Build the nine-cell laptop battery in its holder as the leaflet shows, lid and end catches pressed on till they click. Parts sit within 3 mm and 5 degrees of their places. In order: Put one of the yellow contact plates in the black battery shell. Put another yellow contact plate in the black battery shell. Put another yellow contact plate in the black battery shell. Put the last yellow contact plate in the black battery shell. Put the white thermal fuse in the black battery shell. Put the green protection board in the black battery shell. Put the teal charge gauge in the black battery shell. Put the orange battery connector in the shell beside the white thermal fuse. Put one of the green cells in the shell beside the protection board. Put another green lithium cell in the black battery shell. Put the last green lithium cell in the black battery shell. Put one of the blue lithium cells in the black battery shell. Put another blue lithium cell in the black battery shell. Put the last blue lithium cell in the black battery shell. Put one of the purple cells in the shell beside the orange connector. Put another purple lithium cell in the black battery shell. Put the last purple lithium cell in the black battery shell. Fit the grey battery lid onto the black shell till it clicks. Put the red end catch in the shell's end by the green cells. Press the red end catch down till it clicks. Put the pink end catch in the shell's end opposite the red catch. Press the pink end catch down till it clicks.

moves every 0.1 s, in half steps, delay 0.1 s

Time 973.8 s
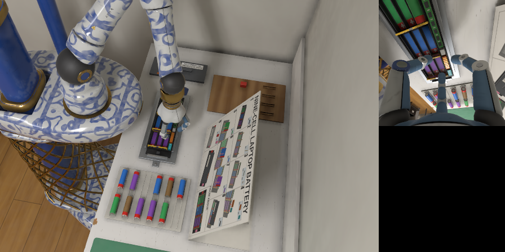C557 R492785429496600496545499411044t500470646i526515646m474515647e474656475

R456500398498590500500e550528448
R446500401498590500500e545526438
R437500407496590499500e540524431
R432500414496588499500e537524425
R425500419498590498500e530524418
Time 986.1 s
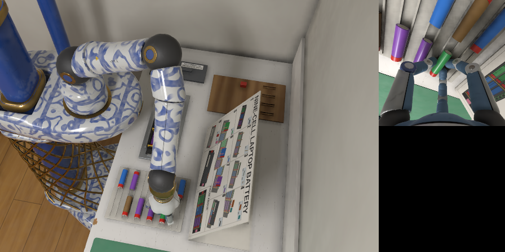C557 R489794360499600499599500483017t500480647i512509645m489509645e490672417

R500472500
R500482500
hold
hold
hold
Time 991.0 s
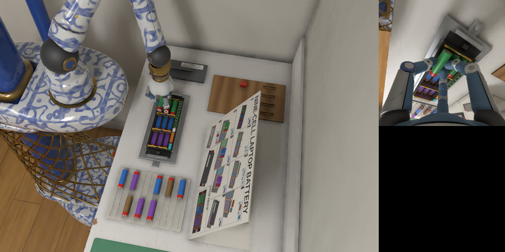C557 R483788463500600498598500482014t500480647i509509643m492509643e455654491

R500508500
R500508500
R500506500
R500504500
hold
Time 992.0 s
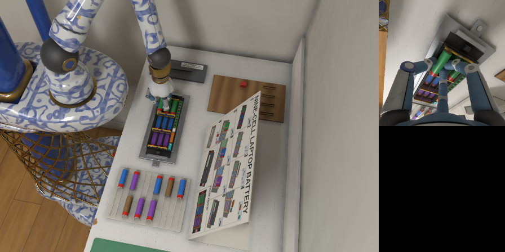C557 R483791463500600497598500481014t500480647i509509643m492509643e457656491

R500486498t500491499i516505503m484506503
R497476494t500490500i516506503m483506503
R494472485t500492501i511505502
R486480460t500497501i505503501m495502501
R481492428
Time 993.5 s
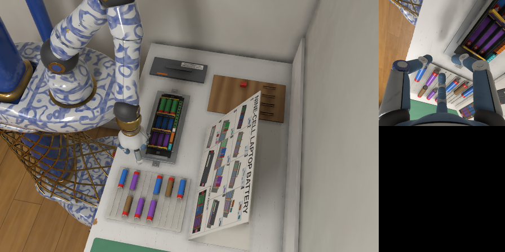C557 R461785406500600499598500482045t500470647i526515647m474515647e463651446

R470516424e511526440
R482514452e508520458
R490510477e505512479
hold
R500502500
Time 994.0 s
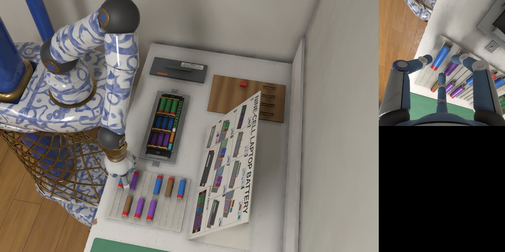C557 R454789389500600499598500482045t500470647i526515647m474515647e465657431

hold
hold
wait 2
R500506502t500506500i495497500m505497500
R500514502t500512500i490494500m510494500
R500520502t500513500i489494500m510494500
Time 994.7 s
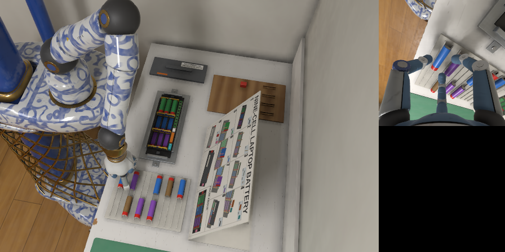C557 R454790389499600499598500482043t500471647i526515647m475515647e465657431

R502522502t500503499i497498499m503498499
R500516500t500506498i493496497m507496497
R500510500t500506497i493495496m507495496
R502506500t500508497i492495497m508495497
Rt500508497i493494497m507494497
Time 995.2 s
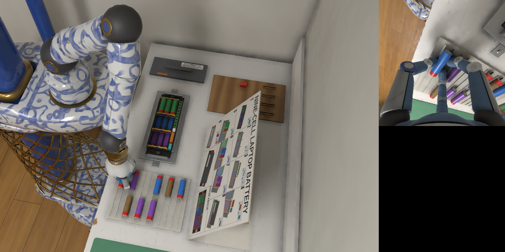C557 R454794389499600499598500482021t500480646i515510645m485510645e467660427

Rt500509497i494494497m506494497
Rt500510496i494493496m506493496
hold
hold
R500494500
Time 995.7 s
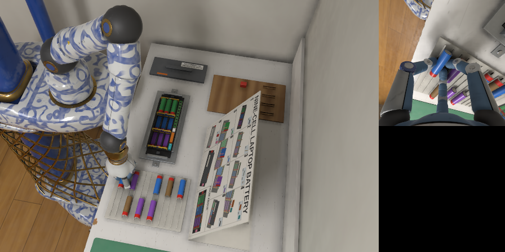C557 R454795389499600499598500482018t500480646i511510644m489510644e467660427

R500484500i496492497m504492497
R505466505i494493497m506493497
R511452517
R527454542
R545464566e495474584
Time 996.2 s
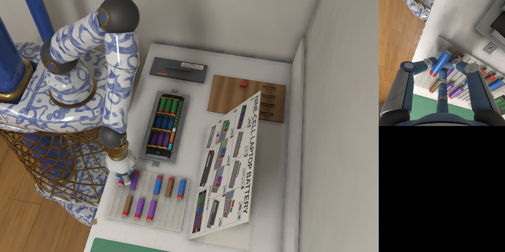C557 R455788391500600499598500482015t500480647i510509644m491509644e464655433

R558480584e501484587
R565494591e503492583
R565500593e501498581
R566500597e497502582
R564502597e496504578
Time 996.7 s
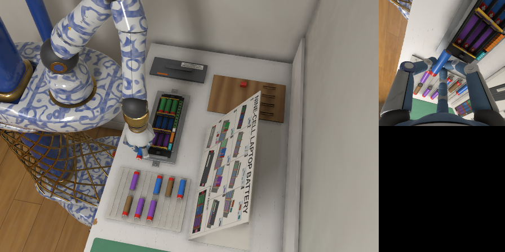C557 R470783413499600498598500482014t500480647i509509644m492509644e464651457

R564504595e496510576
R563508591e499516571
R558512586e502520562
R543516566e505520544
R527516540e506516523
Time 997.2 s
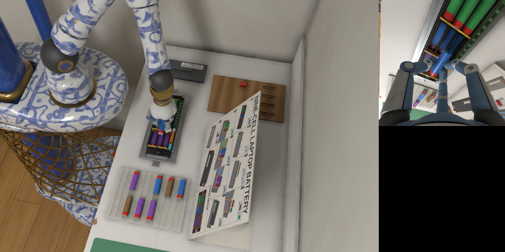C557 R488785438499600497598500482014t500480647i509509644m492509644e463655478

R515510516e505508505
R505504503e504504497
Re501500496
R500500500
R500500500502498500500
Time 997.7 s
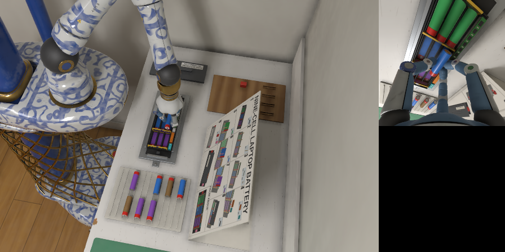C557 R491788443500600498598500482014t500480647i509509644m492509644e464657481

hold
hold
hold
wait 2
R498504500498502500500
R498508500
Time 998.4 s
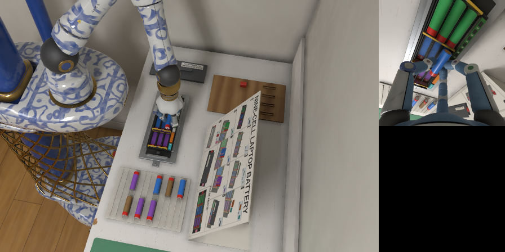C557 R491788443500600499599500483014t500480647i509509644m492509644e465657480

R498508500
R500508500
R500508500
R500506500
hold
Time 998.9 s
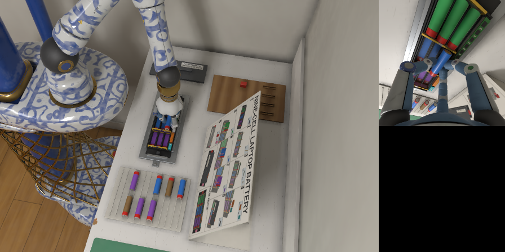C557 R491790443500600498598500482014t500480647i509509644m492509644e466658480

hold
hold
R500498500t500509496i499496498m501496498
R500496500t500502498i506500500m494500500
R500492500t500493499i514505502m486505502
R500486500t500491500i517506503m483506503
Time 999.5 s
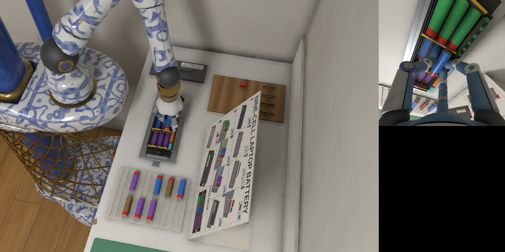C557 R491790443500600498598500482018t500479646i511510644m489510643e466658480

R499476496500504500500t500491501i514505503m486506503
R499472492498512500500i507503501m493503501
R495482479498532500500t500498500i502501500e496502515
R492494465500556502500e512514510
R492500451498574502500e523522503
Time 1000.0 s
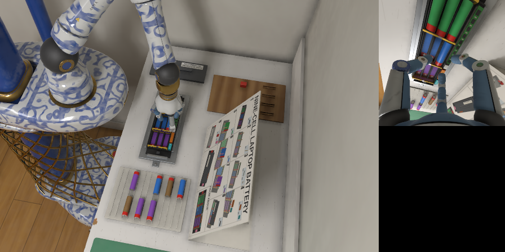C557 R490785440499600497594500465045t500470647i526515646m474515646e463656482

R491500443498586500500e526526498
R490500439498590500500e530528495
R490500439498590500500e531530491
R488500439498592500500e532530487
R488500439498592500500e534532483
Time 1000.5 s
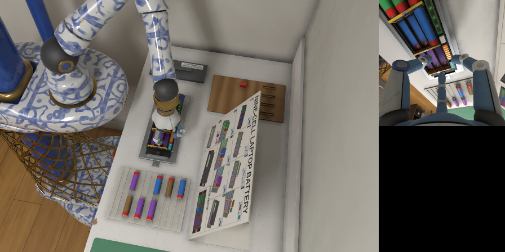C557 R488785424496600497538499408045t500470647i526515646m474515646e471664481

R490500439498592500500e533532481
R491500441498590498500e533532477
R489500441498590498500e530532473
R489500441498592500500e529532467
R491500441498592500500e527532463
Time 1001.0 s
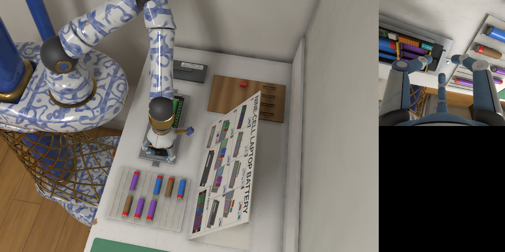C557 R485785408496600499454497411045t500470647i526515646m474515646e480672475

R489500441498590498500e524530462
R486500439498590498500e524532458
R489502441498590498500e521532456
R491510443498588498500e519534454
R492514447498582498500e515530455
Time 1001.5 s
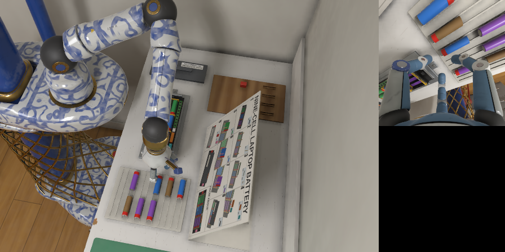C557 R482786392497600501403497476045t500470647i526515646m474515646e486681463

R492516461500562498500e513526464
R494516475500538498500e508520476
R498510488498518498500e504512489
R499504496
R500502500500500500500
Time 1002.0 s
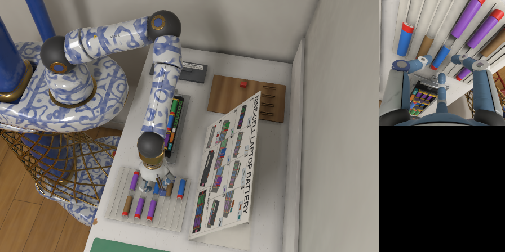C557 R481789384499600501402499518045t500470647i526515646m474515646e489688455

hold
hold
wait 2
R500506498t500505500i496498500m504498500
R500514498t500511500i491495500m509495500
R500520498t500512500i490494500m510494500
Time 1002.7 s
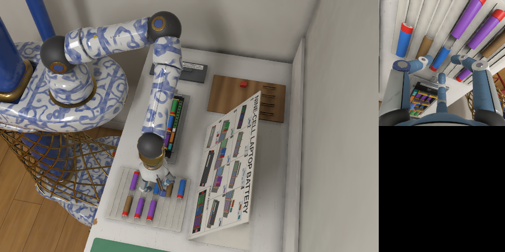C557 R480790384498600501402498517040t500472647i524514646m475514646e490688454

R500520498t500505500i496497500m505497500
R500516498t500504498i495497498m505497498
R500510500t500505498i494496497m506496497
R500506500t500507497i493496496m507496496
Rt500508497i492495496m507495496
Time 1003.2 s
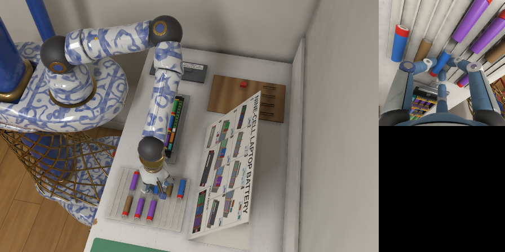C557 R481794384499600501402498517022t500480646i515510645m485510645e490690453

Rt500509497i493494497m507495497
Ri493493497m506494497
Rt500510496i494494497m506494497
hold
hold
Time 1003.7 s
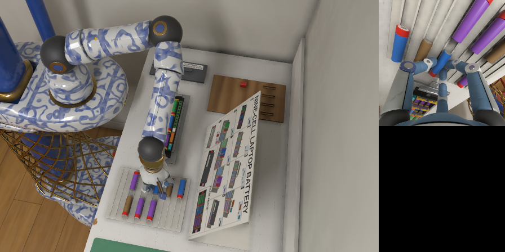C557 R481794384499600501402499517016t500481646i510509644m490509643e490690453

R498496502
R498486502
R499468504500494500500
R502452510500484500500e490472524
R502454526500462502500e487468534
R505466542500440502500e484466543
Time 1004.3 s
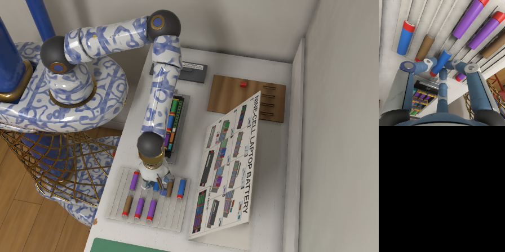C557 R481788385499600501401499512014t500481646i509509643m490509643e489686456

R504480552500424502500e481464546
R503494556500414502500e479466544
R505500560502410502500e478468542
R506500562502410502500e476468540
R505498560502410500500e472466539
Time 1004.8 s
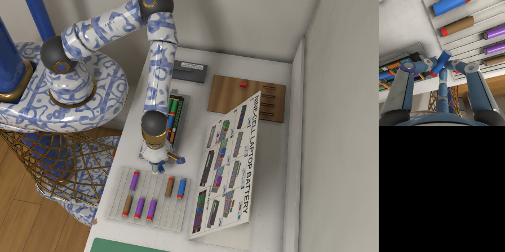C557 R482783399497600500418497443014t500481646i509509643m491509643e484677468

R505500560502410500500
R505500560500410502500
R505498560500410502500e468466529
R503500560502410500500e468468525
R503500560502410500500
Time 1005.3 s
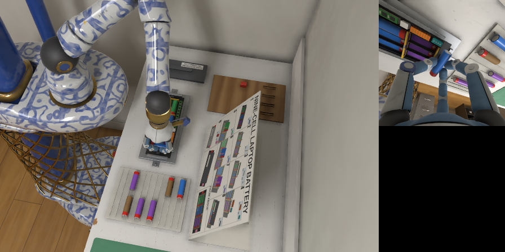C557 R483783415496600498488497401014t500481646i509509643m491509643e475667477

R505498560502412500500
R505498560502410500500
R505502558502410500500e469472509
R505504560502410500500
R505508558502414500500
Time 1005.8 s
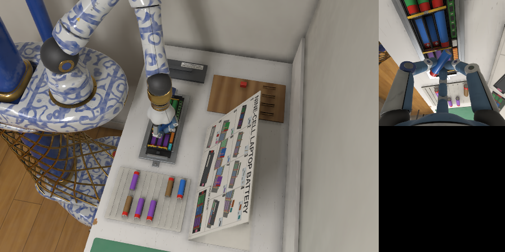C557 R485783431499600497567499426014t500481646i509509643m491509643e465658482

R504512552502420500500
R502516540502440500500
R502516526502462500500
R500510512502482500500
R500504502
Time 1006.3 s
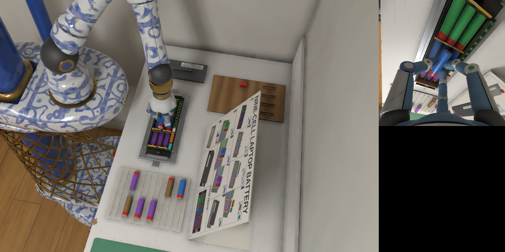C557 R486787444500600498598500481014t500481646i509509643m491509643e462655480

hold
R500500500
hold
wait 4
R500502500498500500500
R498506500e504508512
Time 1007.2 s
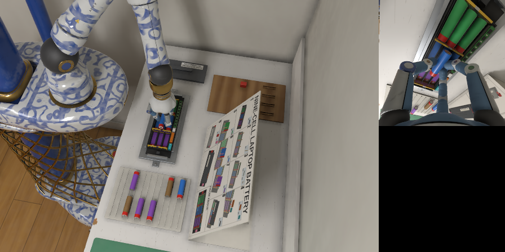C557 R486788444500600499599500483014t500481646i509509643m491509643e462655479

R498508502e506510511
R500508502e507508505
R500508500e508506499
R500510500e508506497
Re506504497
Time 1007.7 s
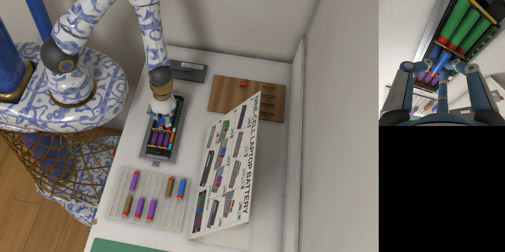C557 R485790444500600498599500483014t500481646i509509643m491509643e464657481

R500502500
hold
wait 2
Rt500508496i499496498m501496498
R500496500t500500499i506500501m494500501
R500490500t500492500i514504503m486504503
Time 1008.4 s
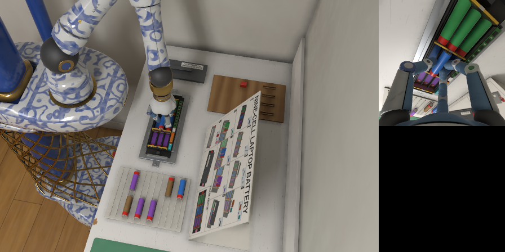C557 R485791444500600498599500483015t500480646i509509643m490509643e465657481

R500484498t500490500i516506503m484506503
R499476494t500491501i512505502
R504472485m494503501
R512480458
R519490428
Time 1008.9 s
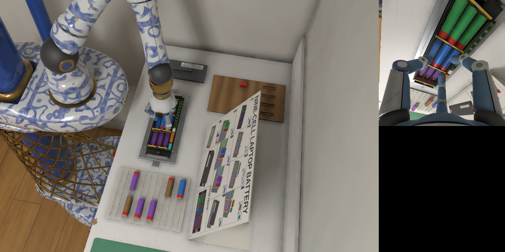C557 R486785442500600498599499483043t500470647i525515646m474515646e461654481

R527496403
R529500390
R530500384e550536442
R530500382e545540440
R532500382
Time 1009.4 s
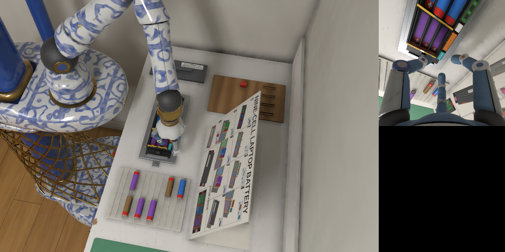C557 R493785414500600499599500483044t500470647i526515646m474515646e472660467

R532502382498502500500
R531508386
R526514397
R520516424500500498500e520540446
R513516453e513530466
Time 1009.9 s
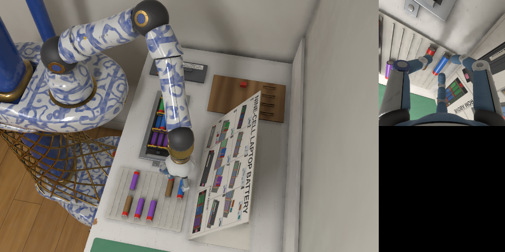C557 R501787384499600499598501482044t500470647i526515646m474515646e482672447

R507510479e505516483
R503506493
hold
hold
hold
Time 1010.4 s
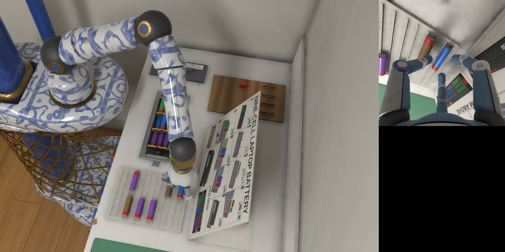C557 R503789380499600499598500482044t500470647i526515646m474515646e483677442

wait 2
R502506500t500506500i496498500m504498500
R502514500t500511500i491495500m509495500
R502522500500498500500t500512500i490494500m510494500
R500524500t500505500i491495500m509495500
R500518500t500504500i496497500m504498500
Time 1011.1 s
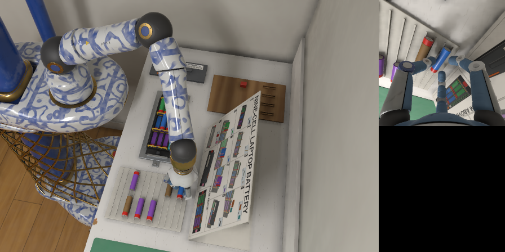C557 R503792380499600499598500483027t500480647i519511647m481511647e484678442

R500510500t500503499i498499499m502499499
R500508500t500507497i495496497m505496497
Rt500509495i493494495m507495495
Rt500510495i492493495m508494495
Rt500511496m508493496
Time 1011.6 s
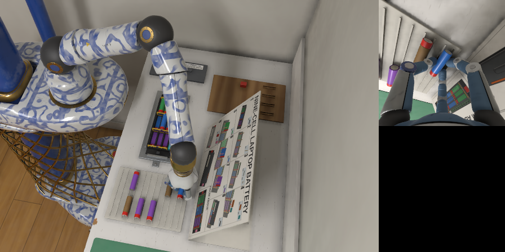C557 R503795380499600499599500483020t500480647i514510645m486510645e485680441

Rt500511496i493493496
hold
hold
R500494500
R500486502
